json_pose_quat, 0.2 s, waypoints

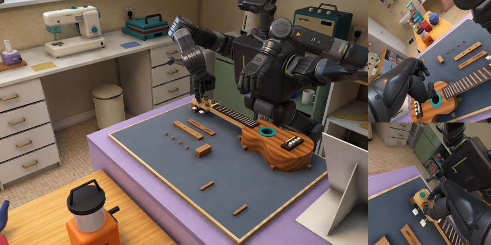R 426 -16 96, 0 1 -100, -91 -42 0, 11, tips 15 28 124, 15 65 125, 6 43 73, -10 41 65, -22 40 58. L 434 236 203, 0 0 -100, -100 0 0, 10, tips 17 -29 106, 17 -65 108, 6 -43 74, -10 -40 66, -21 -39 59. Base. Camera 1245 870 686, -55 -66 -51, -77 64 -1
{"right": {"position": [0.426, -0.016, 0.096], "rotation": [0.003, -0.843, 0.537, 0.002], "gripper": 0.011, "thumb": [0.015, 0.028, 0.124], "index": [0.015, 0.065, 0.125], "middle": [0.006, 0.043, 0.073], "ring": [-0.010, 0.041, 0.065], "little": [-0.022, 0.040, 0.058]}, "left": {"position": [0.434, 0.236, 0.203], "rotation": [0.001, 0.708, -0.706, 0.002], "gripper": 0.010, "thumb": [0.017, -0.029, 0.106], "index": [0.017, -0.065, 0.108], "middle": [0.006, -0.043, 0.074], "ring": [-0.010, -0.040, 0.066], "little": [-0.021, -0.039, 0.059]}, "base": [0.000, 0.000, 0.000]}

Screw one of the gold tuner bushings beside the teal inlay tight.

{"right": {"position": [0.426, -0.017, 0.096], "rotation": [0.001, -0.960, 0.280, -0.002], "middle": [0.006, 0.043, 0.074], "ring": [-0.010, 0.040, 0.066], "little": [-0.021, 0.040, 0.059]}, "left": {"middle": [0.006, -0.044, 0.074], "little": [-0.022, -0.039, 0.059]}}
